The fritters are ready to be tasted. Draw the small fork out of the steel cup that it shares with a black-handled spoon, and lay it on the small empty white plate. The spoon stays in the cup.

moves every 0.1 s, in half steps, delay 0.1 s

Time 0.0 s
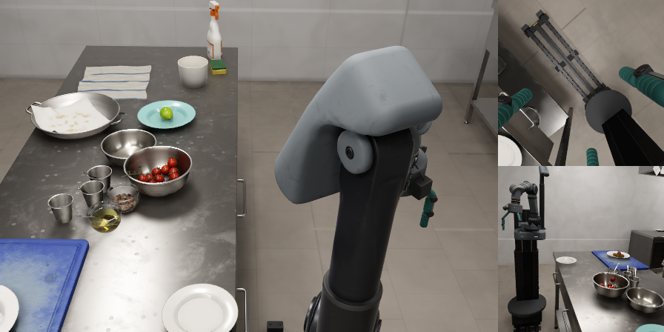C535 R578690468508599510599491505128e548608408

hold
B501500501
B503500504
B507500508
B511500512
B515500516
B518499520
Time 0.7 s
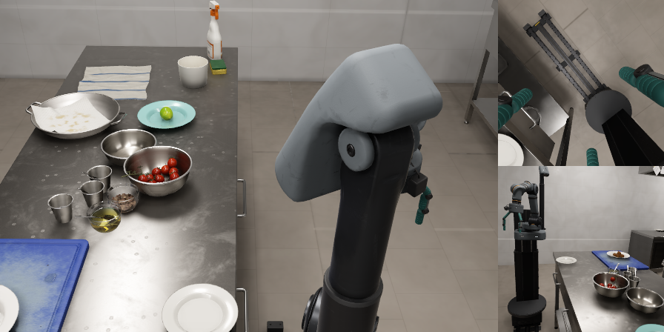C535 R576689470508599510599491507128e546608410

B522499524
B525499527
B529497530
B533497534
B537496537
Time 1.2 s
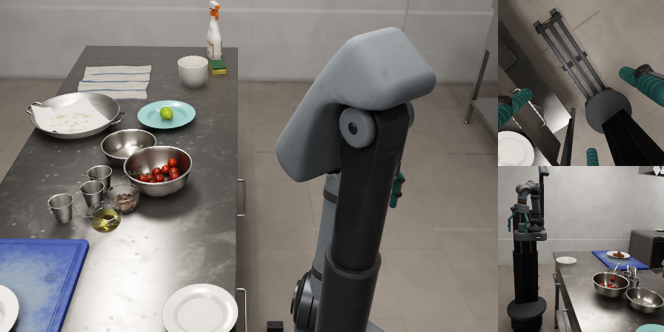C535 R564690484507599511598491517128e541608421

B540493540
B544492544
B548490547
B551487549
B553485551
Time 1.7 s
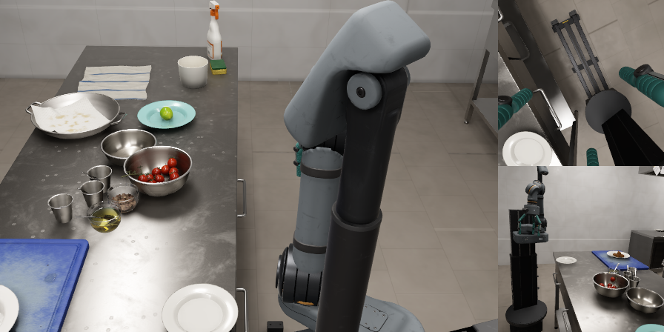C535 R545689505505599512594491532128e532608440

B556482553
B558478555
B559474556
B561471558
B562467559
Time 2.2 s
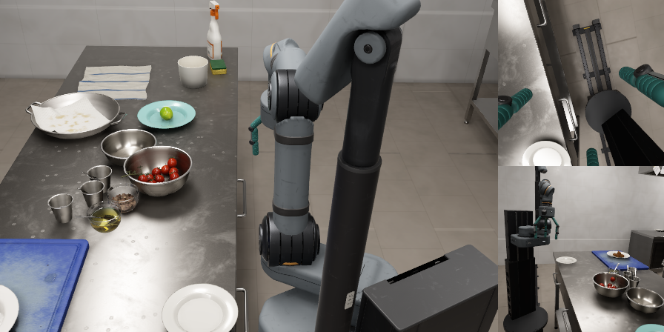C535 R521690532503599512586491551128e522608465

B561463560
B561460561
B560457562
B558454562
B555451562
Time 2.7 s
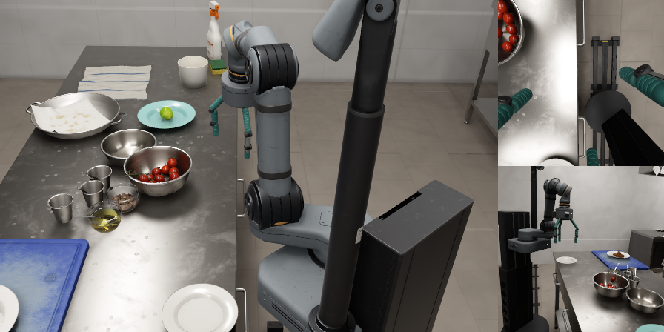C535 R496690558500599513571491569128e512608493

B552449561
B549447560
B546446559
B542446558
B538445557
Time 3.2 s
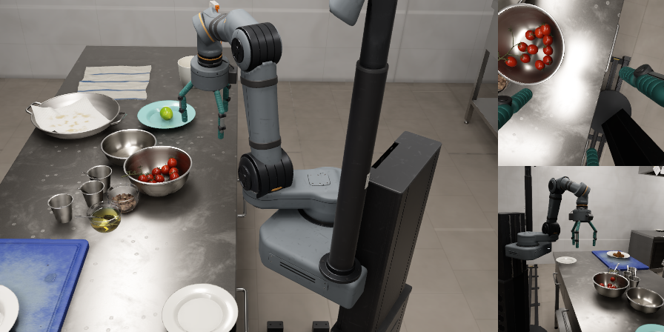C535 R476690578497599512555491583128e505608520

B535446556
B531447554
B526449552
B523451549
B520454547
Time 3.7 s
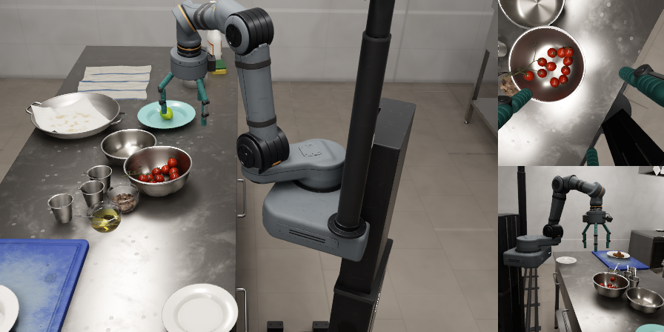C535 R459690594495599511534491593128e502608542

B517456544
B513459541
B511463538
B510466535
B507469532
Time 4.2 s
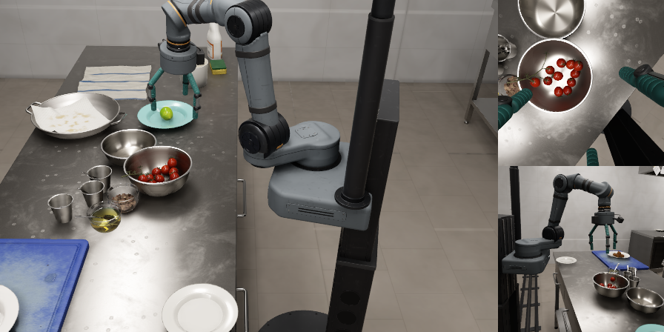C535 R451690601493599510518491598128e502608557

B505473528
B504477524
B503481521
B503485517
B502488513
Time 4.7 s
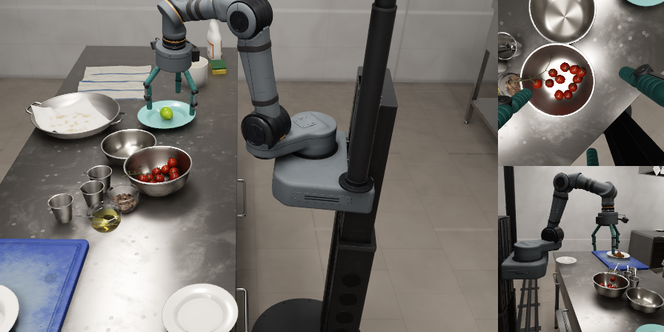C535 R448690604492599509508491599128e503608565

B500492509
B500495505
hold
hold
hold
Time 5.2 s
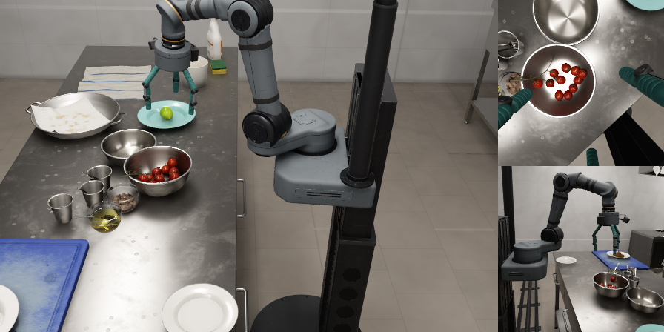C535 R447689604491599509505491599128e503608568

hold
hold
hold
hold
R492504497500486500460
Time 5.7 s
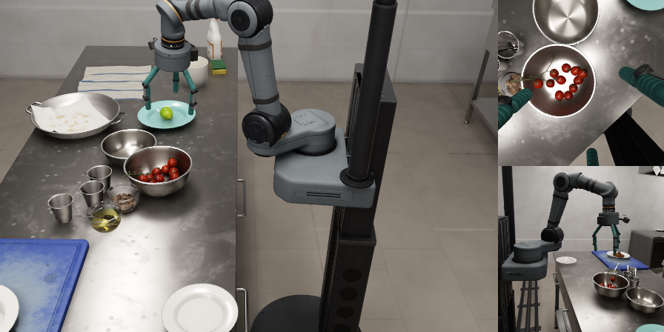C535 R447690604491599509505491599128e503608568

R484506494502470499460
R476510491504456500460
R470512488504446500460
R467512487504440500460
R465512488504438503460
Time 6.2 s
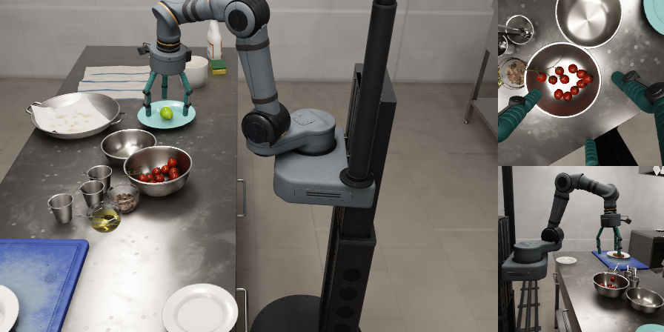C535 R442692602489599508474489596103e501609568

R464512486504436503460
R464512486505436502460
R464512486505436502464
R464510486505436502500
R464510486506436504500
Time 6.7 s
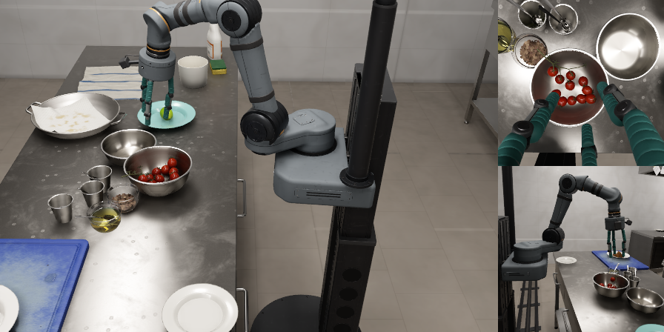C535 R432695598484599504424485563058e496610571

R464510486506436504500
R464510486506436504500
R464512486508434503500
R465512488509436505500
R464510486509436505500
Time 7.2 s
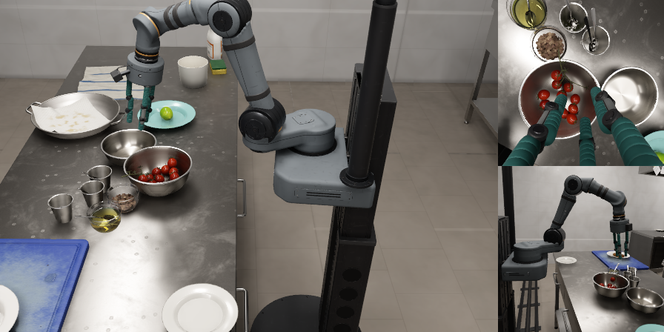C535 R422698594481598500402481506040e490611574

R464510486509436505500
R464512486509436505500
R465512488510436506500
R464512486510436506500
R464512486510436506500
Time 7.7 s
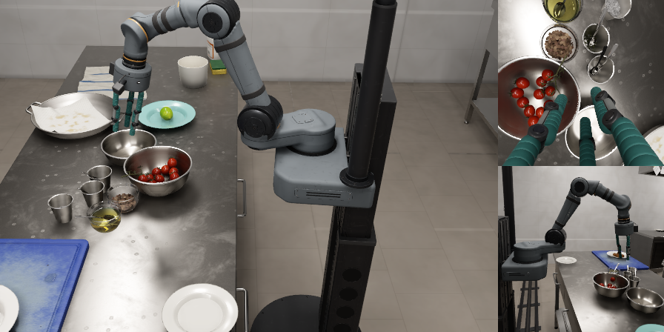C535 R413701590478597495418479447040e483613577

R464512486510436506500
R467514487511436508500
R467514487511438510500
R467514487513438509500
R467516487512436507500
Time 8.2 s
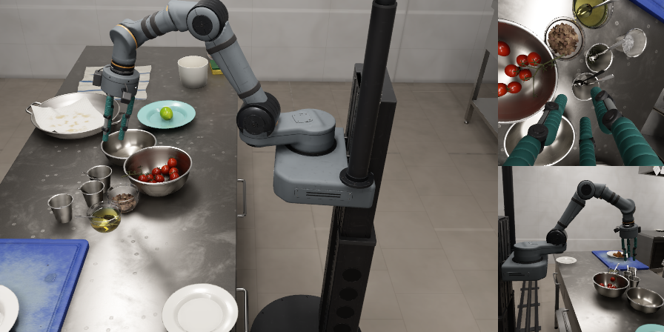C535 R403705586475597491465483408040e476616581

R467520487513436509500
R470522488513438509500
R475522490511444510500
R479520492511450508500
R487518495508460507500
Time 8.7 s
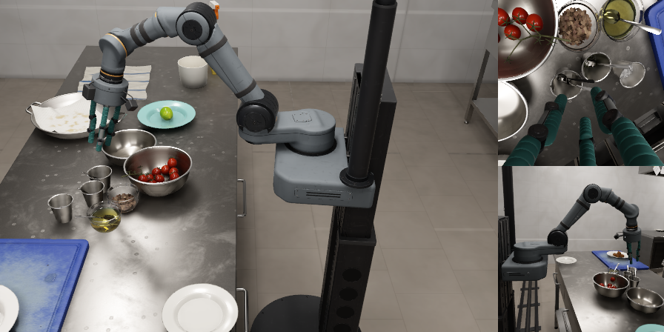C535 R395710583474596488524494403040e469620583

R492514497505472506500
R497508499504486503500
hold
hold
R500500500
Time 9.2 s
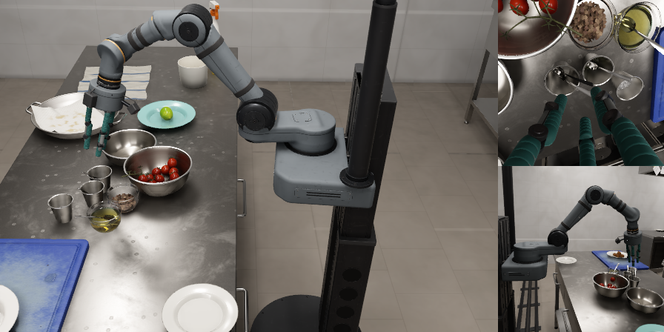C535 R393714582473595487545500411040e467621584

R499504498
R486518489
R473534480500502500500
R466546476500504500500
R468550480500506500500
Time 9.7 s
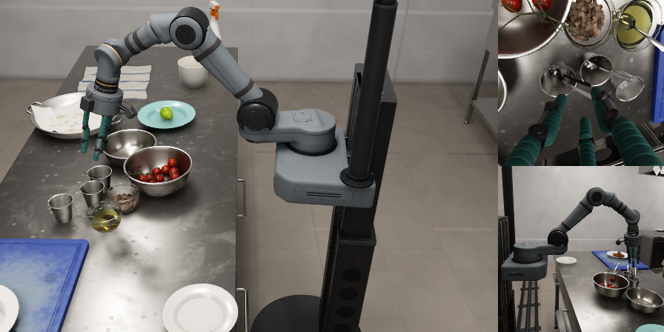C535 R391716581473595487545500411040e463624583

R476548487
R483542493499502503500
R491528495
R496516497
hold
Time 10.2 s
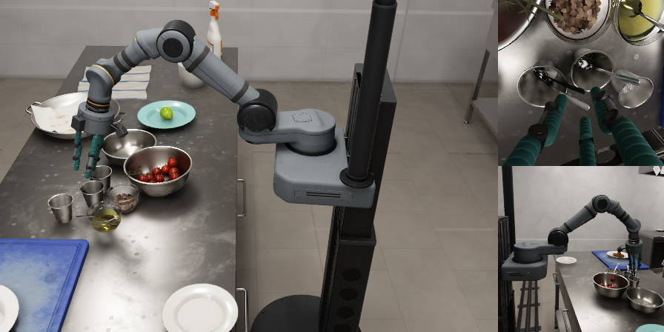C535 R384729576473595487542500409040e456631581

hold
hold
R500500500500500500460
hold
hold
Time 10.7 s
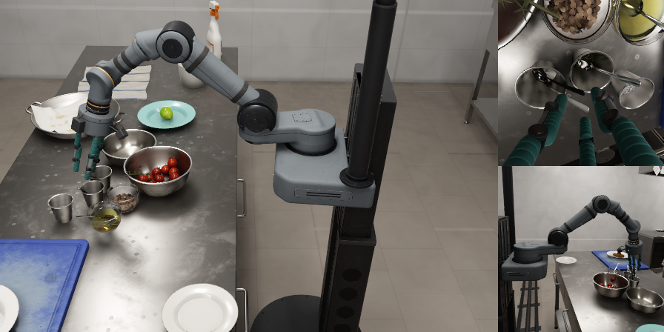C535 R384730576472595487542500409040e456631581

hold
hold
hold
hold
hold
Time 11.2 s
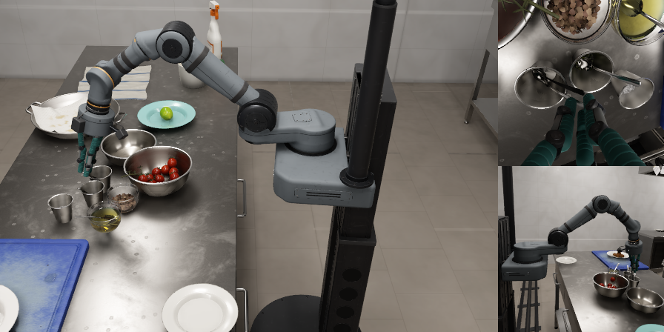C535 R384730576472595487542500409013e456631581

hold
hold
R496492497
R495482494
R493468486
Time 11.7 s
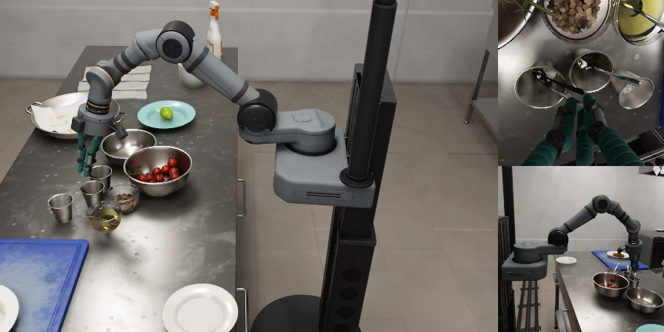C535 R384730576472595487542500409012e456631581

R490456478
R486440471
R485428465500502500500
R498422454496508497500
R515422442491516495500
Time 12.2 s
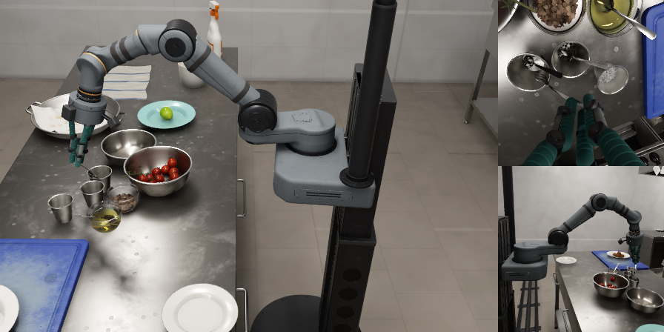C535 R381716569472595488541500409012e458629577

R541436432484528494500
R564450421480538492500e558458455
R578466418476546487500
R585480418474550482500
R586492421474552479500
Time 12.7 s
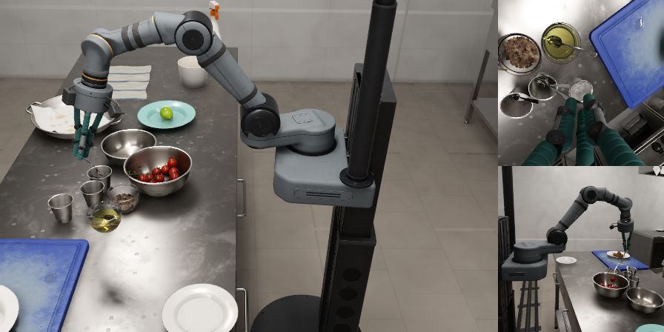C535 R394699550474595481512483402012e471619567

R587498423475552474500
R590506419475552472500
R590512419477552471500
R589520422481552469500
R587524423483550468500
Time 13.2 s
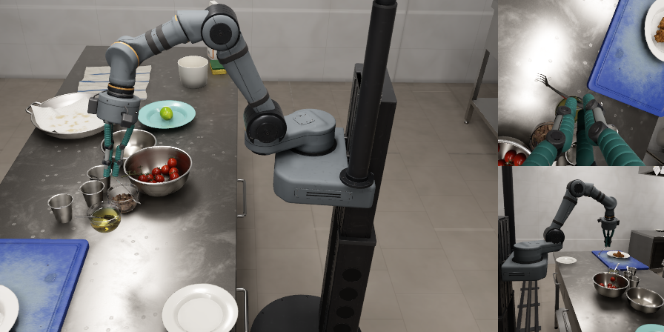C535 R418699529483594470459465416012e486613558

R586528424485550468500
R586532424488550466500
R585538426490552465500
R583544427493552466500
R581548428494550465500
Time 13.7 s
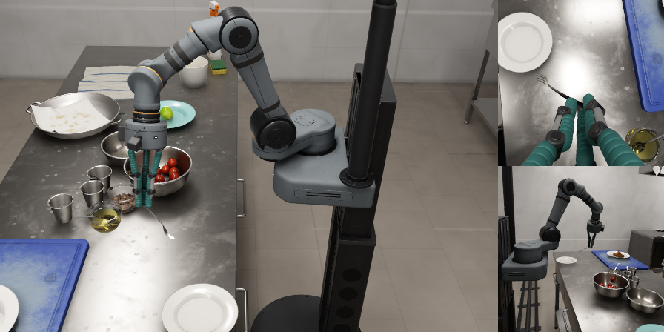C535 R442708508496593463416477451012e496611548

R577552430497550466500
R574558432500550467500
R571562435501550469500
R563562441500546471500
R552560451501540475500
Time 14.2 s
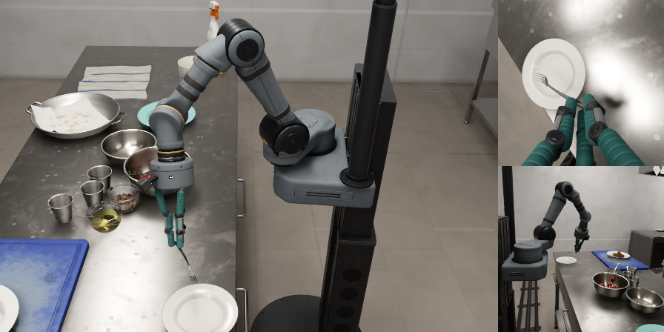C535 R462721491506592461400504493012e497614535

R536550465502528481500
R525538477502518490500
R513518490500510496500
R504504498
hold
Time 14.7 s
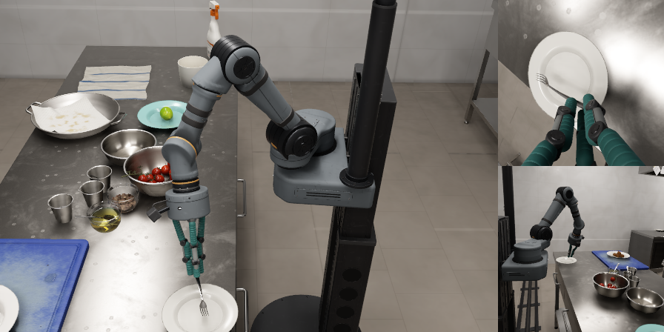C535 R473735480511591460405521522012e495620527

hold
R493520494
R490538489
R490542487
R492536493
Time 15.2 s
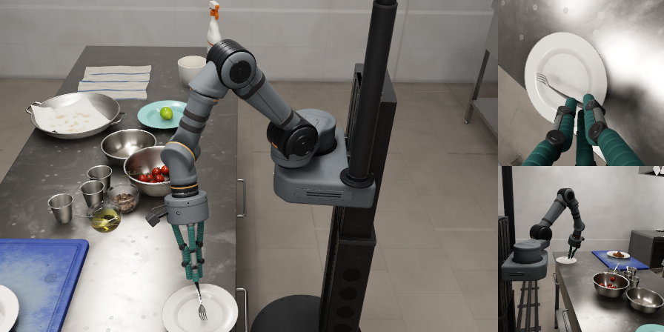C535 R472739479511591460405522522012e492623524

R496524497
R498514501
hold
R500502500
hold
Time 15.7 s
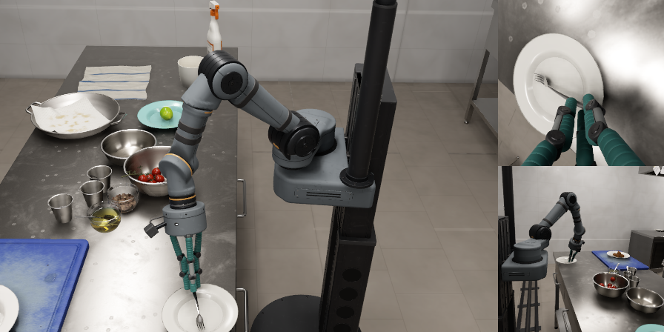C535 R471745478511591459405521522012e488627522

hold
R500500500500498500512
hold
R500500500
hold
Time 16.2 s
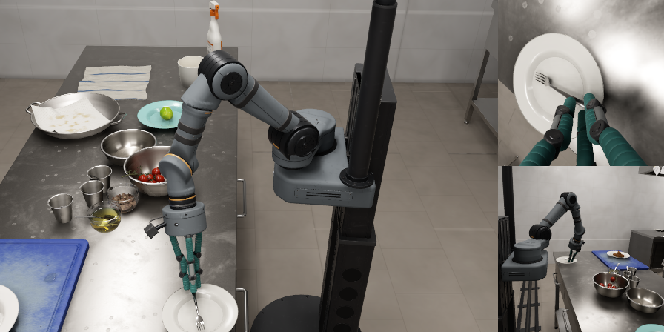C535 R471745478511591460405521521019e488627522

hold
hold
R499494503500500500526
R498480505
R498460510500500500540
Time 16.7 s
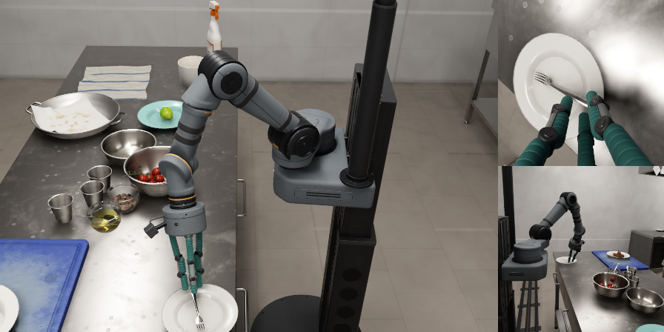C535 R471745478511591460404521521025e488626522

R495436518500500500540
R495420522500500500540
R494414525500500500534
R494424520
R496444515
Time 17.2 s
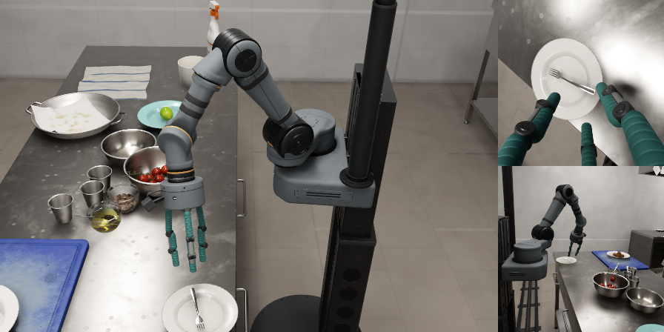C535 R470727483510591459404520521064e497616531

R497468508
R499488503499500498500
R500498500
hold
hold
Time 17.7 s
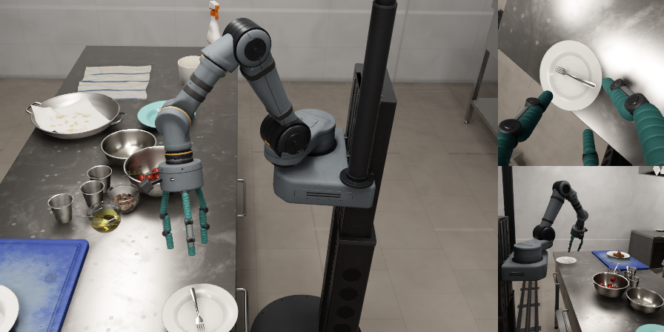C535 R469719485511591459405521521080e501613535

hold
hold
hold
hold
hold
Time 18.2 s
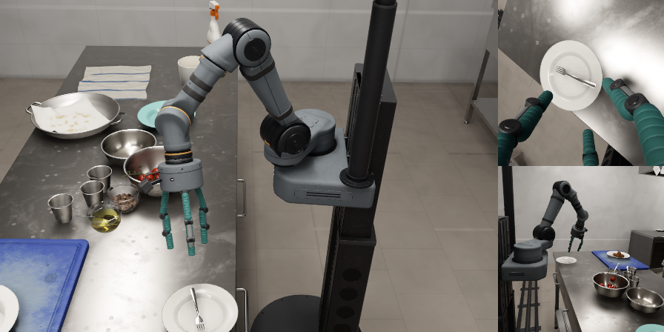C535 R469719485511591459405521521080e501613535

hold
hold
hold
hold
hold
